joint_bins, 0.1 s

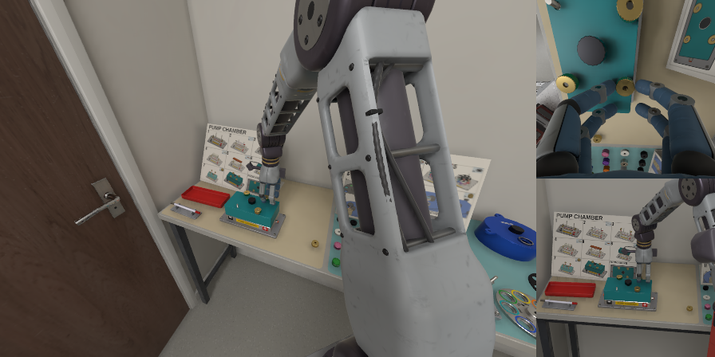R joints 2 28 106 0 46 34, 814 -18 100, 0 0 -100, 81 -58 0, 25, tips 19 -20 147, 18 21 147, -18 21 147, -18 -20 147. Torso joints 410. Base. Head -18 33. Camera 297 162 541, 80 -26 -54, -31 -95 0

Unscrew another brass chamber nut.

127 127 129 128 128 174 16 128 128 128 128 127 128 128 128 128 128 129 128 128 128 128 128 128 128
